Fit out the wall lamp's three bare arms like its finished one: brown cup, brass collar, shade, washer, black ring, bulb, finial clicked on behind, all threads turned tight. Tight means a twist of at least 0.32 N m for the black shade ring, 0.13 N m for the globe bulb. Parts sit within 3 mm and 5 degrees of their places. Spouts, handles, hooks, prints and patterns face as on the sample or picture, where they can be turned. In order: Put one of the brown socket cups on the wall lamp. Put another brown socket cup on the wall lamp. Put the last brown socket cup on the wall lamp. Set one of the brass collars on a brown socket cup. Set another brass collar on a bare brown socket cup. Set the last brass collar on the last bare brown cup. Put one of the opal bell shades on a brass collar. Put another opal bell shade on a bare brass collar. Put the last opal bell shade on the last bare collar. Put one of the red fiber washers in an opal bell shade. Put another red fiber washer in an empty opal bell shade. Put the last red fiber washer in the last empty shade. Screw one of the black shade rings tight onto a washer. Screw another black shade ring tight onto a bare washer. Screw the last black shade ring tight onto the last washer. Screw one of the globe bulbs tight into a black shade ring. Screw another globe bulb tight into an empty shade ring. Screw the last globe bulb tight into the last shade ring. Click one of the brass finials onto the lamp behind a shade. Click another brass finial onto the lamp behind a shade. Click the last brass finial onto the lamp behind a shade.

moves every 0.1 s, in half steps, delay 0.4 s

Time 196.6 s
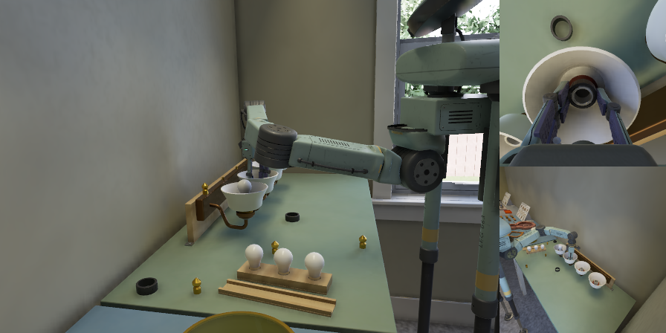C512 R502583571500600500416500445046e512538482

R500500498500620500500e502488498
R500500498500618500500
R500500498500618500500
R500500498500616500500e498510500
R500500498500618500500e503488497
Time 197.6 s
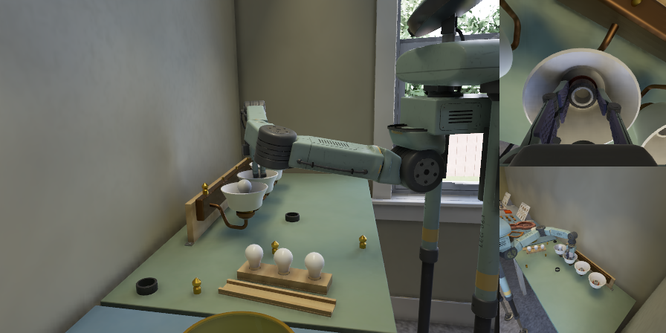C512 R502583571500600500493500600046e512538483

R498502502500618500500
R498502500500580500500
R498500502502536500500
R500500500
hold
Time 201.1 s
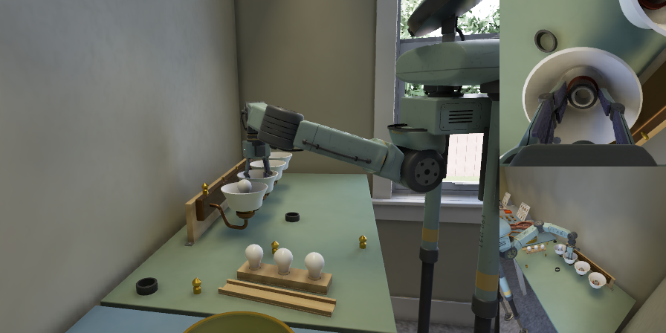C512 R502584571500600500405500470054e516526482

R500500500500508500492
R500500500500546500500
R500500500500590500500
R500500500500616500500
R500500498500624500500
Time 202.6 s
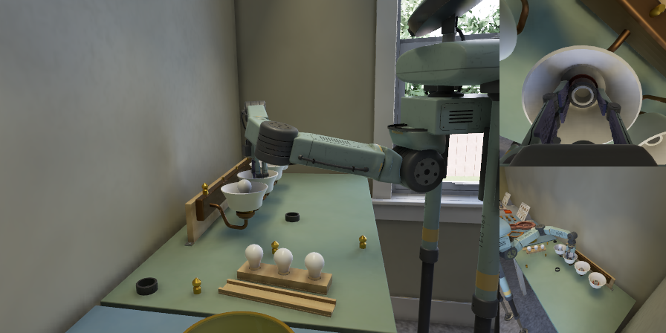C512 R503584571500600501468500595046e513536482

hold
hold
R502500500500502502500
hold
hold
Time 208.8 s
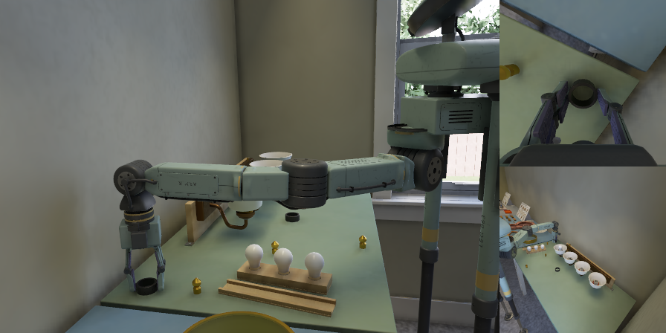C512 R434608452500600500401500483046e524551441

R500486500
R500468502
R503440505500498500500
R506416510500496500500
R510398521500490500500
R515396532500486498500
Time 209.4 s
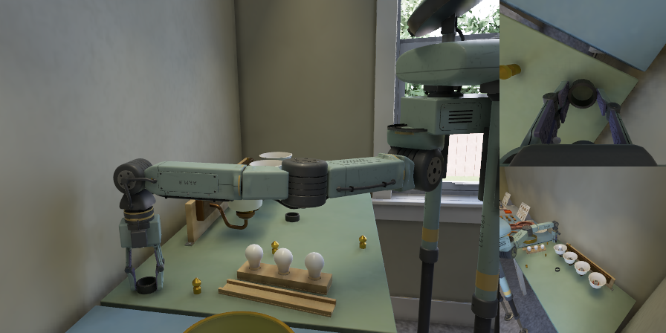C512 R434606451500600500401500483046e524550441

R523400546500480498500
R528410557500474500500
R535422571500466500500
R541438583500462498500
R545454592500458498500
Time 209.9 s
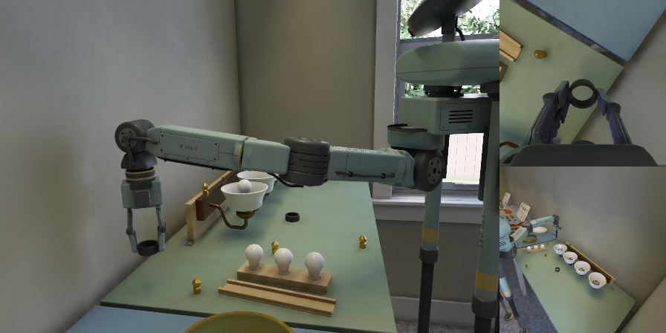C512 R436583457500600500403500476046e524540443

R548466599500454500500e503484503
R551478603502452500500e501488504
R551486603502452498500
R551490605502452498500
R551492605500452498500
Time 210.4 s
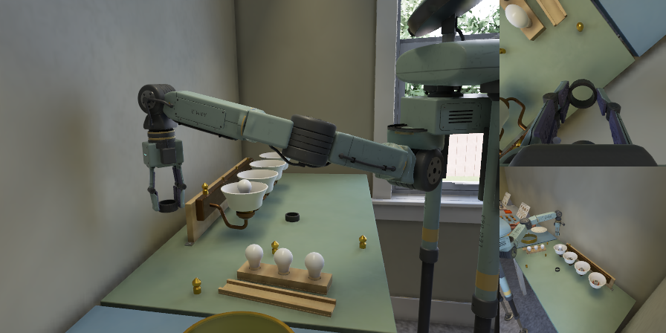C512 R446567477500600499416499446046e527529444

R551492605500452498500
R549494603502452500500
R549494601502452500500
R551492603502452498500
R549492601500452498500
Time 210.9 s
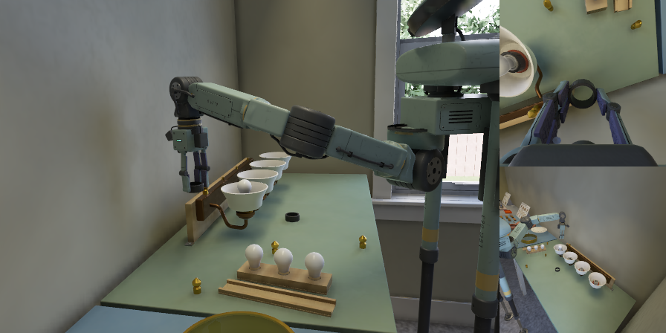C512 R459563503500600499445499416046e527525447

R549492603500452500500
R551492603500452500500
R551492601502452500500
R551492601502452500500e482502564
R549492601500452500500e481506569
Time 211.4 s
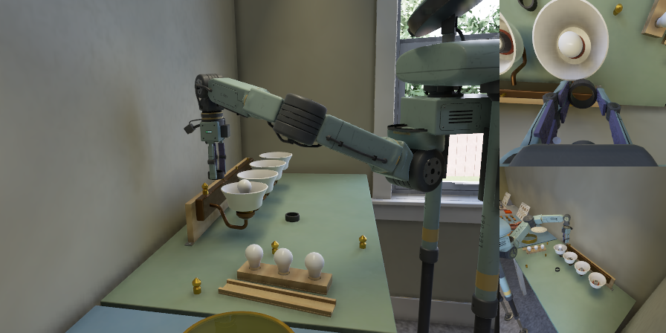C512 R472561530500600500485500401046e524520457

R549492603500452498500e488496575
R549492603500452500500e490498582
R551492603502452500500e492506582
R549494601502452500500e498502584
R551494603502452500500
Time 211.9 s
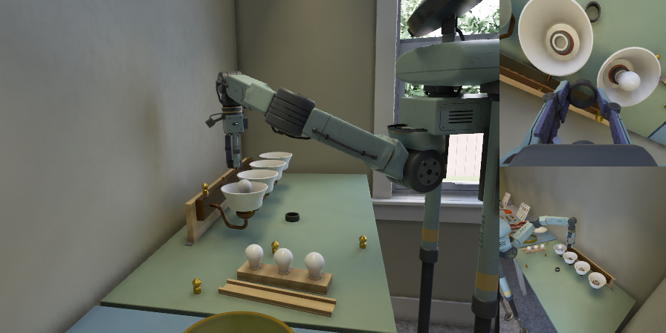C512 R485559556500600499527499404046e521517473

R551496603500452500500
R551502601500454500500
R549510601500454500500
R549522601502454500500
R545536594502456500500
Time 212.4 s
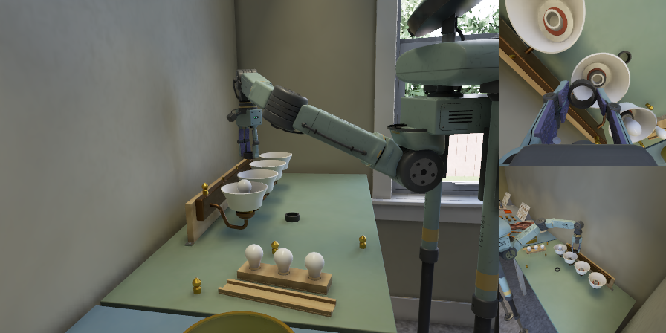C512 R498558583500600500564500423046e520516495

R538556578502464500500
R528570557502474500500
R515560532502484500500
R506540511
R500518500
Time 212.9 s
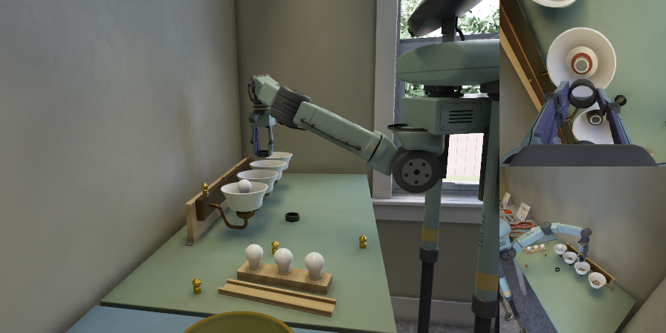C512 R510563608501600499589499454045e526516518

R498508500
R500502500
R500502500
hold
hold
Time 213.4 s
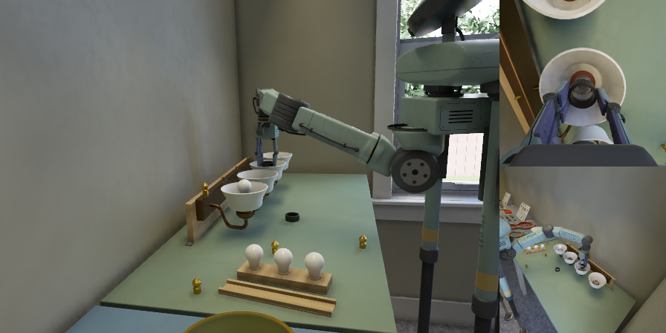C512 R513574613500600500593500463045e526521524

hold
R500510500
R502518500
R502526500
R500524500
R500522500
R500518500
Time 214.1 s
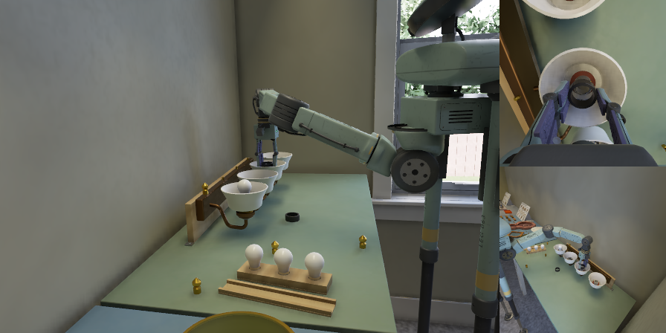C512 R513575614500600500593500463045e525522524

R500512500
hold
hold
R500504500500544500500
R500504500500590500500
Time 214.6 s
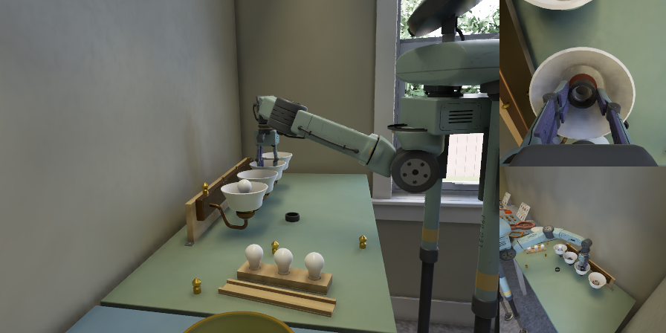C512 R513581614500600500593500463046e524524524

R500504500500612500500
R500504500500616500500
R500502500500616500500
R500502500500618500500
R502502500500618500500
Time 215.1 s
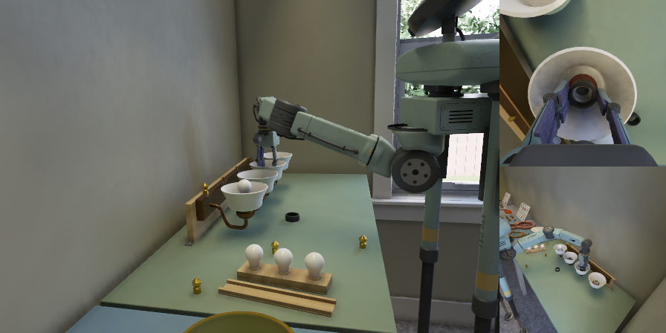C512 R513581614500600500579500438046e524525524

R502502500500616500500
R502502500500614500500
R502502500500616500500
R502502500500618500500
R502502500500614500500
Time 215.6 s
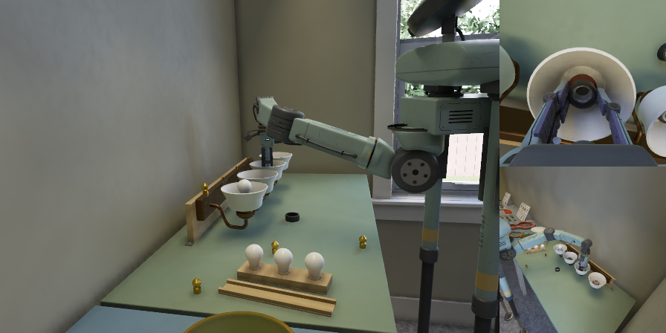C512 R513581613500600500489500401046e522529524

R502502500500614500500
R502502500500616500500
R502502500500616500500
R502502500500616500500
R502502500500616500500
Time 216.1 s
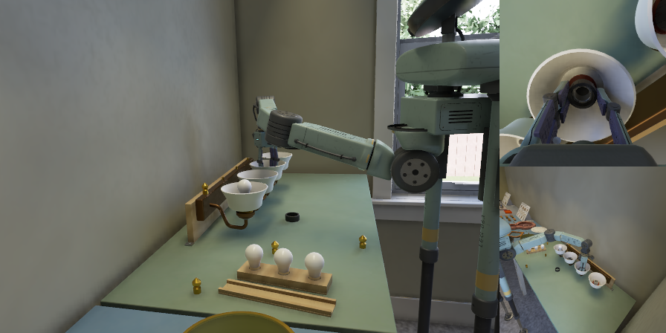C512 R513581614500600500410500456045e521533524

R502502500500618500500
R502502500500618500500
R502502498500614500500
R502502498500614500500
R502502498500614500500
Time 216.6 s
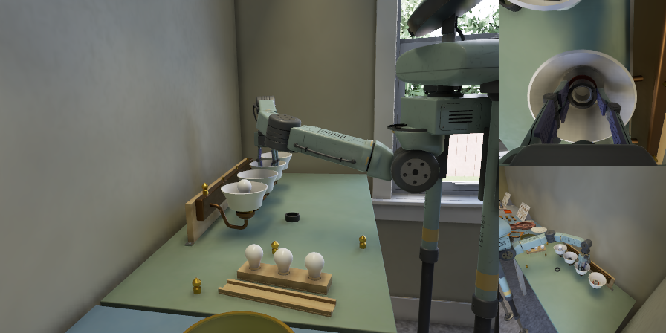C512 R513581614500600500415500552045e521535525

R502502498500616500500
R502502498500616500500
R502502498500616500500
R502502498500616500500
R500502498500614500500
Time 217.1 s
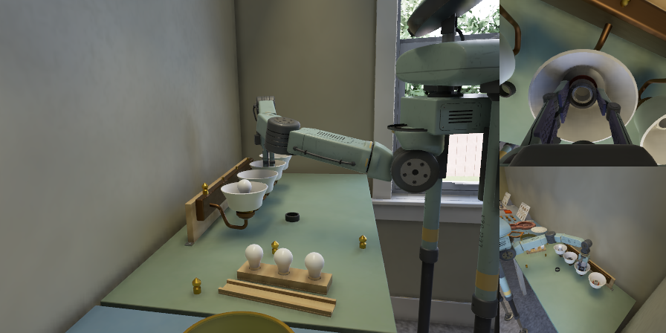C512 R513582614500600500499500600045e520537525

R500502498500606500500
R500502498500570500500
hold
hold
hold
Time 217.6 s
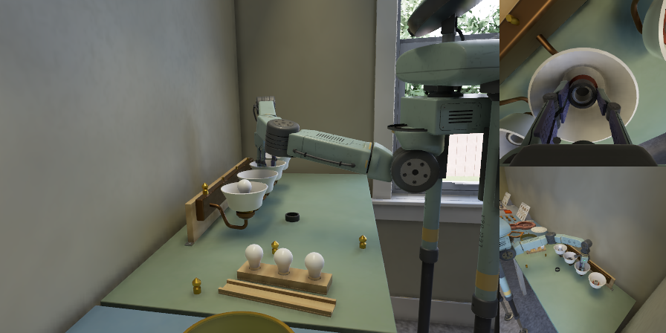C512 R513582614500600500585500553046e520539525

R500500500500500500510
R500500500500500500509
hold
R500500500500498500500
R500500500500474500500
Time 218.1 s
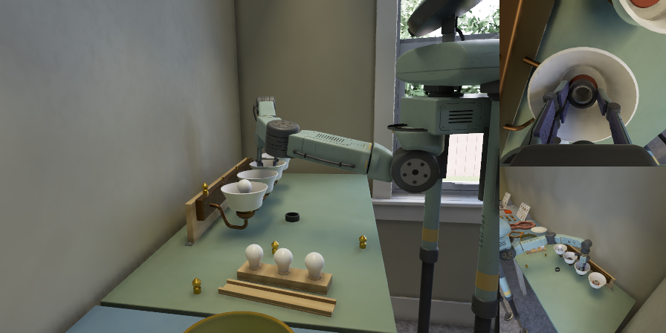C512 R513582614500600500597500525046e520540525

R500500500500430500500
R500500500500396500500e500502500
R500500500500386500500
R500502500500382500500
R500500500500380500500
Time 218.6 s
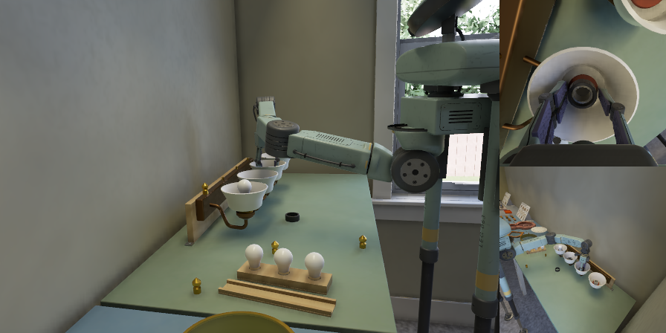C512 R513582614500600500595500530055e520540525

R500500500500382500500
R500500500500382500500
R500500500500384500500
R500500500500384500500
R500500500500382500500
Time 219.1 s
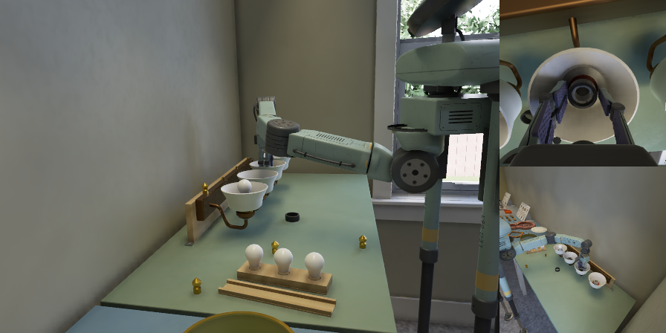C512 R513582614500600500528500596055e520539525

R500500500500380500500
R500500500500380500500
R500500500500380500500
R500498500500380500500
R500498500500384500500
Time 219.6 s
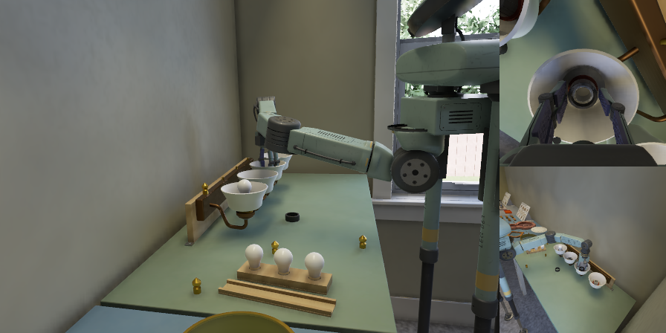C512 R513582614500600500432500574055e521536525

R498500500500384500500
R500500500500382500500e501494496
R500500500500382500500
R500500500500384500500
R500500500500380500500
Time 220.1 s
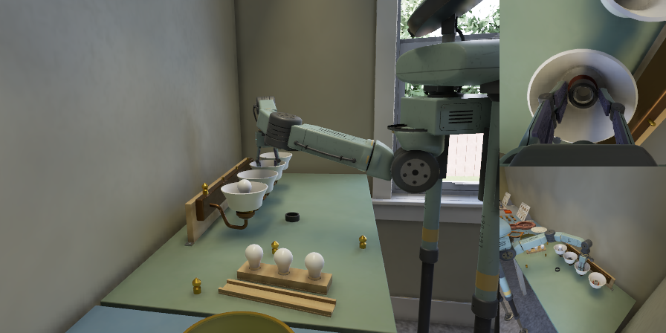C512 R513582614500600499402500478055e521533525

R500500500500382500500
R500500500500382500500
R500500500500382500500
R500500500500384500500
R500500500500382500500
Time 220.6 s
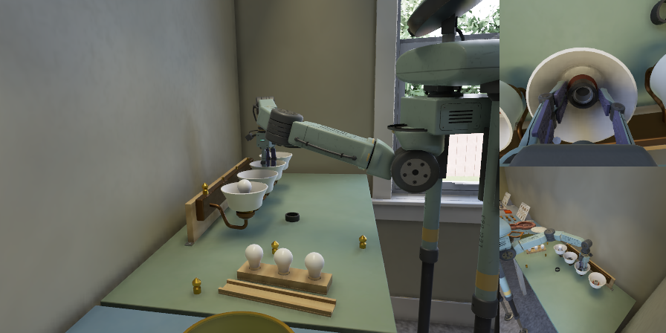C512 R513582614500600500469500405055e522531524

R500500500500382500500
R500500500500384500500
R500500500500408500500
R500498500500452500500
R500500500500486500500
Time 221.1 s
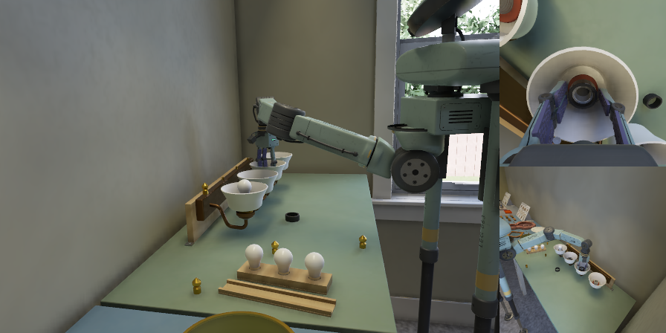C512 R513582614500600500567500426055e523527524

R500500500
R500500500500500500486
hold
hold
hold
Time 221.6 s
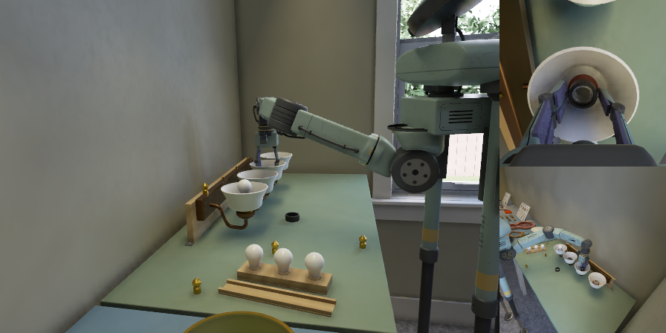C512 R513582614500600500598500479055e524524524

hold
hold
R500500500500526500500
R500500500500570500500
R500500500500604500500
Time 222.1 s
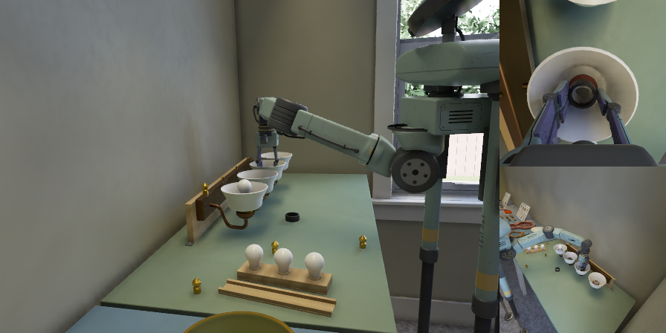C512 R513582614500600500598500479046e524524524

R500502500500618500500
R500502500500618500500
R500502500500618500500
R500502500500618500500
R500502500500620500500
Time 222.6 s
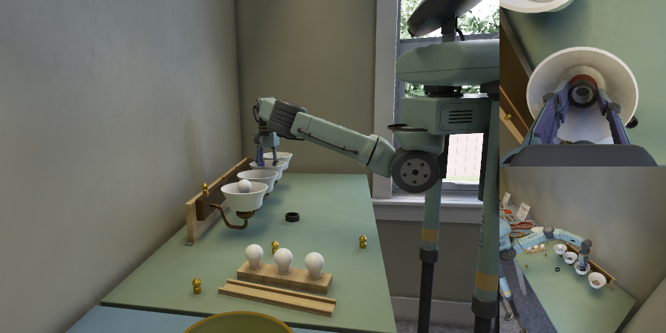C512 R513582614500600500581500442046e524526524

R500502500500618500500
R500502502500618500500
R500502502500618500500
R500502500500618500500
R500502500500618500500
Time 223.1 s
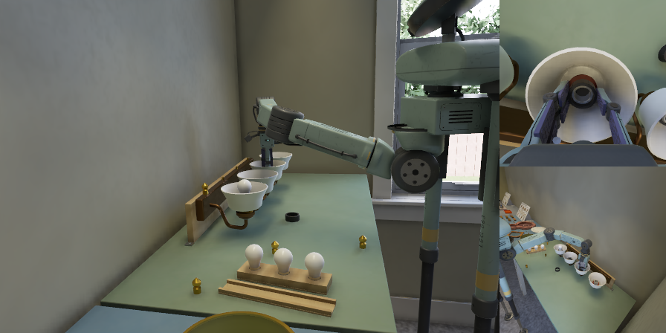C512 R513582613500600500490500400046e522530524

R500502500500616500500
R502502500500618500500
R502502500500618500500
R502502500500620500500
R502502500500620500500
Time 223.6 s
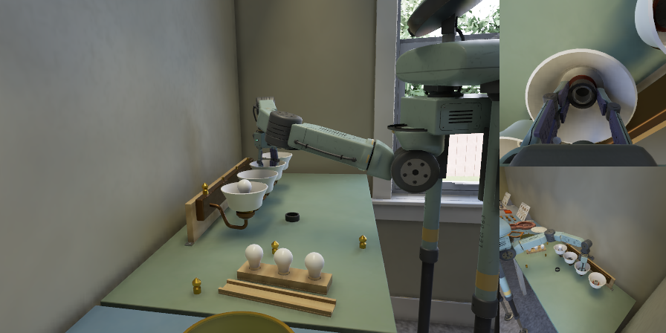C512 R513582614500600500409500458046e521533524

R502502500500618500500
R502502500500616500500
R500500500500620500500
R500500500500618500500
R500500500500616500500
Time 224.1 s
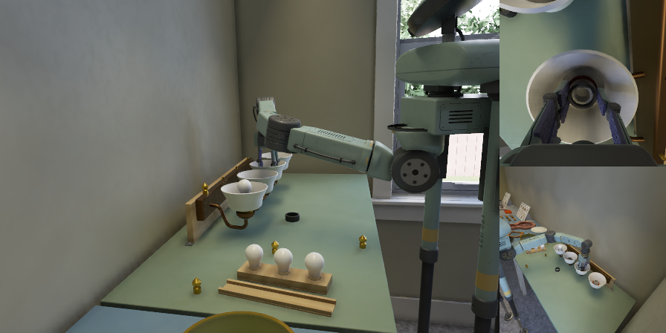C512 R513582614500600500419500558045e521536525

R500502500500620500500
R500502500500620500500
R500502498500620500500
R500502500500616500500
R500502500500616500500
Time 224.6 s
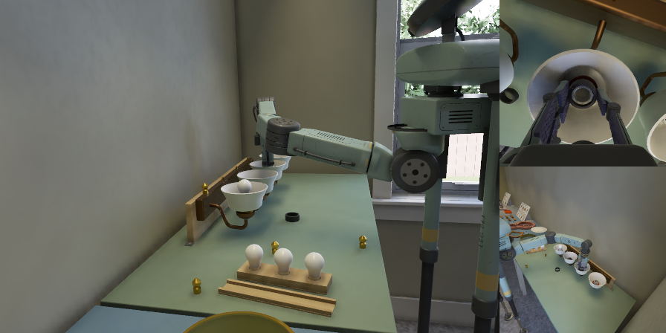C512 R513582614500600500509500600045e520538525

R500500500500592500500
R500500500500550500500
R500500500500514500500
hold
hold
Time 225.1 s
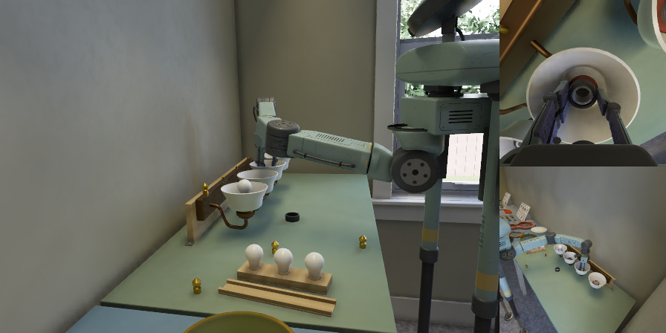C512 R513582614500600500590500543045e520540525

R500500500500500500510
R500500500500500500509
hold
hold
R500500500500474500500
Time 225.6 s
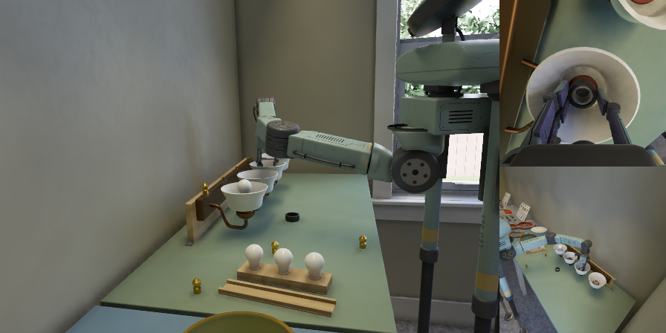C512 R513582614500600500598500522045e520540525

R500500500500430500500e500504502
R500500500500396500500
R500500500500384500500
R500500500500382500500
R500500500500382500500
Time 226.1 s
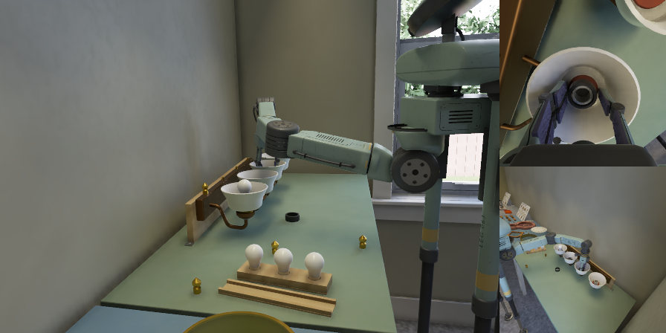C512 R513582614500600500594500533055e520540525

R498500500500382500500
R498500500500380500500
R500500500500382500500
R502500500500382500500
R500500500500380500500
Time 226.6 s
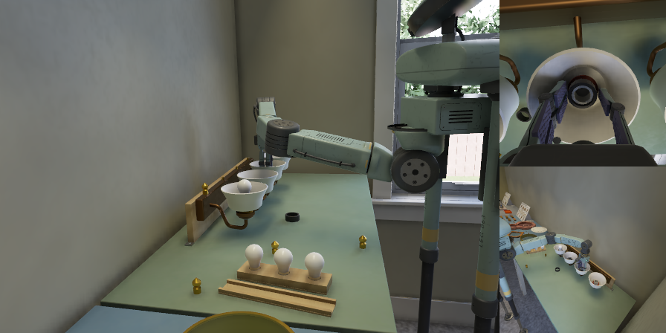C512 R513582614500600500521500598055e520539525

R500500500500382500500
R500500500500384500500
R500500500500384500500
R500500500500382500500
R500500500500380500500e500496498
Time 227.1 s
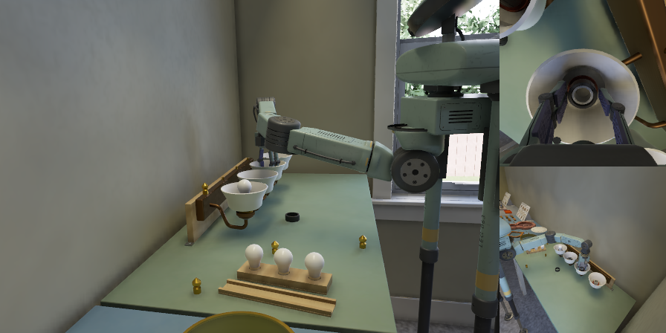C512 R513582614500600500426500567055e521537525

R500500500500382500500
R500500500500380500500
R500500500500380500500
R500500498500382500500
R500500500500382500500
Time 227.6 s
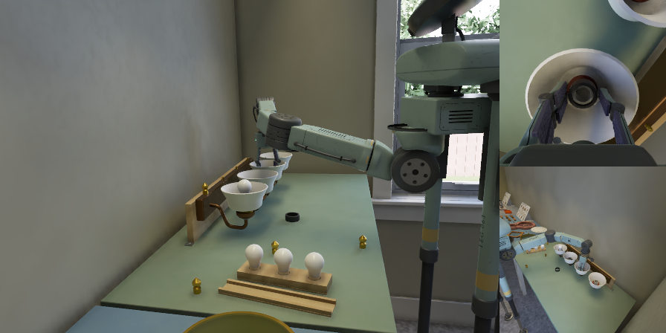C512 R513582614500600500404500471055e521534525

R500500500500382500500
R500500500500382500500
R500500500500382500500
R500498500500382500500
R500500500500382500500
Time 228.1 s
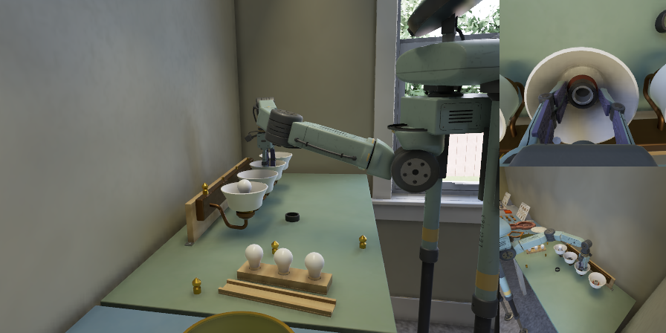C512 R513582614500600500478500402055e522532524

R500500500500382500500
R500500500500382500500
R500500500500406500500
R500500500500452500500
hold
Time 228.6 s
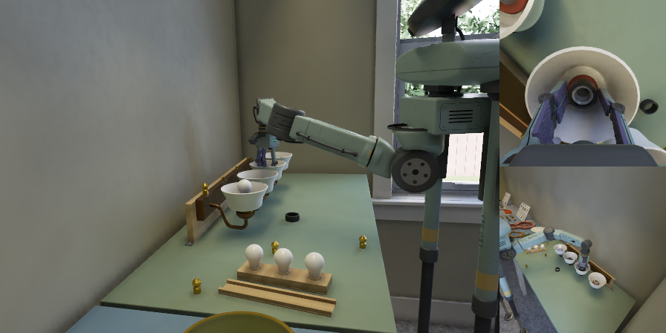C512 R513582614500600500573500432055e523528524

R500500500500498500500
R500500500500500500486
hold
hold
hold
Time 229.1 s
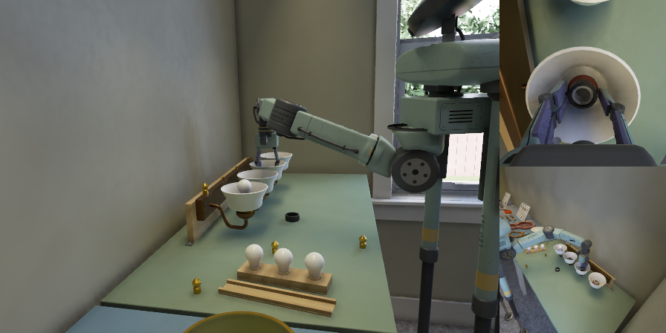C512 R513582614500600500598500478055e524525524

hold
hold
R500500500500524500500
R500500500500570500500
R500500500500604500500
